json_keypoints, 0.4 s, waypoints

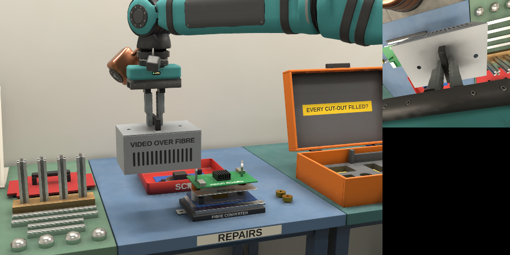R 601 268 230, 0 0 -100, 17 99 0, 11. Camera -357 670 454, 87 -45 -23, -46 -89 0
{"arm": {"points": [600.9, 268.3, 350.0, 597.9, 252.8, 230.0, 603.3, 283.8, 230.0]}}

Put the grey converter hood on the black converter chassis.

{"arm": {"points": [582.4, 132.5, 350.5, 580.4, 122.3, 230.6, 583.9, 142.0, 230.5]}}
